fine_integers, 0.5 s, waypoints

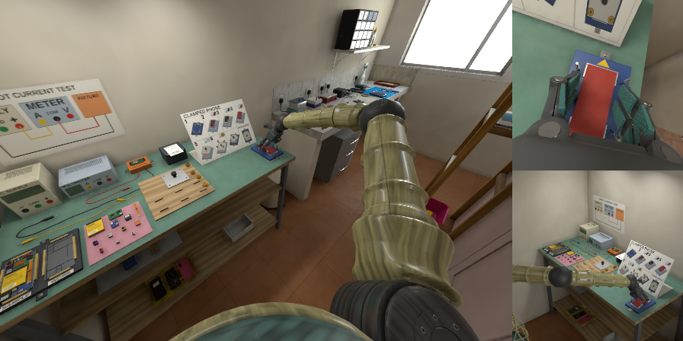R 947 -616 49, 53 9 -84, 18 -98 0, 66. Base. Camera 124 -46 636, 67 -40 -62, -51 -86 0
94655,-61637,4888,-29588,-2662,-8633,6607,0,0,0

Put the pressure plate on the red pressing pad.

93831,-58533,10304,-29600,-2522,-8668,4409,3,0,-3
